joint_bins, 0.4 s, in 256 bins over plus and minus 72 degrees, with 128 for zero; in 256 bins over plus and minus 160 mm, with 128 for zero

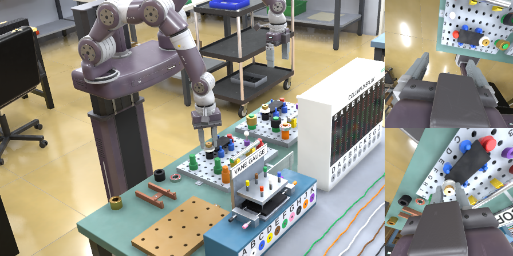R joints -18 39 35 84 -1 22 -122, 440 -70 77, 0 -1 -100, 64 77 0, 32. L joints 34 29 17 95 0 39 -34, 403 424 215, 0 0 -100, 0 -100 0, 94. Torso joints 829. Base. Camera 1440 -1141 892, -63 63 -46, 74 67 -10

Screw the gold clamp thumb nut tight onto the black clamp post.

128 128 128 128 128 128 62 53 128 128 128 128 128 128 128 255 128 128 128 128
